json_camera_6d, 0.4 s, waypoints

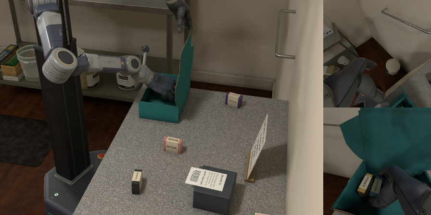R 27 -70 1842, 18 38 91, 95 18 -27, 59, tips 14 9 124, 21 83 125, 4 83 125, -12 76 122, -28 79 109. L 98 -330 1870, 14 96 24, -41 28 -87, 96, tips 15 12 123, 21 -106 124, 4 -106 125, -13 -107 122, -28 -104 102. Base. Camera 1031, 0 -82 -57
{"right": {"position": [0.027, -0.070, 1.842], "rotation": [0.269, -0.906, 0.327, 0.946, 0.184, -0.267], "gripper": 0.059, "thumb": [0.014, 0.009, 0.124], "index": [0.021, 0.083, 0.125], "middle": [0.004, 0.083, 0.125], "ring": [-0.012, 0.076, 0.122], "little": [-0.028, 0.079, 0.109]}, "left": {"position": [0.098, -0.330, 1.870], "rotation": [0.899, -0.027, -0.437, -0.414, 0.276, -0.868], "gripper": 0.096, "thumb": [0.015, 0.012, 0.123], "index": [0.021, -0.106, 0.124], "middle": [0.004, -0.106, 0.125], "ring": [-0.013, -0.107, 0.122], "little": [-0.028, -0.104, 0.102]}, "base": [0.000, 0.000, 0.000]}

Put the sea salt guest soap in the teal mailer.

{"right": {"position": [0.027, -0.071, 1.842], "rotation": [0.269, -0.906, 0.327, 0.946, 0.185, -0.267], "gripper": 0.068, "thumb": [0.014, 0.003, 0.124], "index": [0.021, 0.087, 0.125], "middle": [0.004, 0.088, 0.126], "ring": [-0.012, 0.081, 0.122], "little": [-0.028, 0.084, 0.109]}, "left": {"position": [0.098, -0.330, 1.870], "rotation": [0.899, -0.027, -0.437, -0.414, 0.277, -0.867], "gripper": 0.096, "thumb": [0.015, 0.012, 0.123], "index": [0.021, -0.106, 0.124], "middle": [0.004, -0.106, 0.125], "ring": [-0.013, -0.107, 0.122], "little": [-0.028, -0.104, 0.102]}, "base": [0.000, 0.000, 0.000]}
